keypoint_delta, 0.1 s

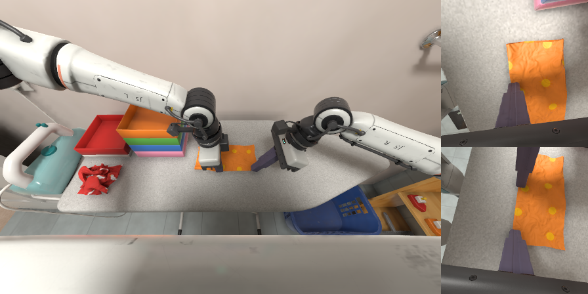R 119 446 229, -43 90 0, 0 0 100, 0. L -4 448 228, 14 99 0, 0 -1 100, 0. Base. Head 0 55. Camera 1343, 0 82 57, 100 0 0

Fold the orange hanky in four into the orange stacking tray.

R499503500501500495501500504 L496500502495501497495501497 B500500500 E500500
